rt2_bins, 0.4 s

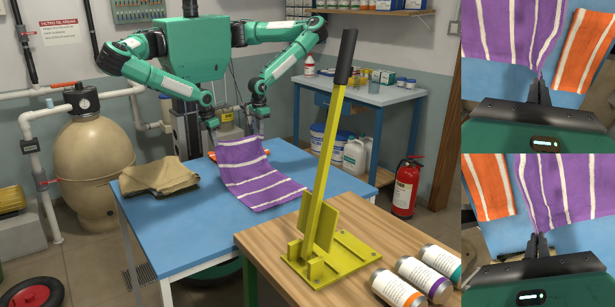R 442 -100 987, 4 17 -98, 100 0 4, 4. L 443 129 988, 4 1 -100, -100 1 -4, 3. Base. Camera 1776 -706 1586, -81 41 -41, 47 88 -5

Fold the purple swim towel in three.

0 128 128 128 128 128 128 241 128 128 128 128 128 128 255 128 128 128
